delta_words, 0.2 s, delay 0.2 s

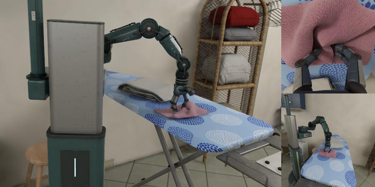R 219 466 1335, 2 100 1, -81 2 -58, 33, tips 0 -24 122, 10 23 123, -10 24 123. Camera 1385, 2 29 96, 100 -6 0

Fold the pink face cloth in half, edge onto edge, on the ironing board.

R down 2 tipaway 0 close 22t500506500i500492500m500492500
